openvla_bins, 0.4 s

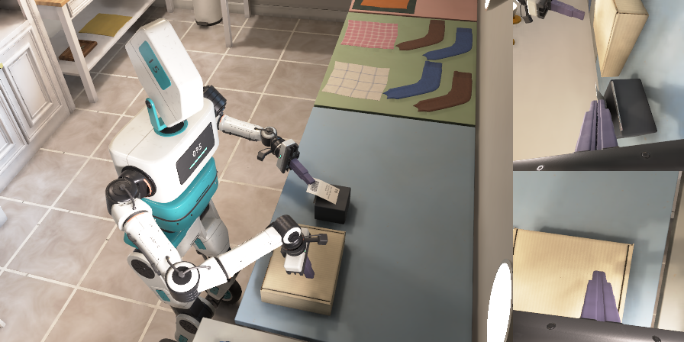R 161 312 1579, 31 61 73, -24 80 -56, 0. L 194 38 1872, 56 66 -49, -14 67 73, 0. Base. Camera 1452, -7 -72 -69

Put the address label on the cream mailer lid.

128 128 128 128 128 128 0 126 126 125 128 128 128 0 128 128 128
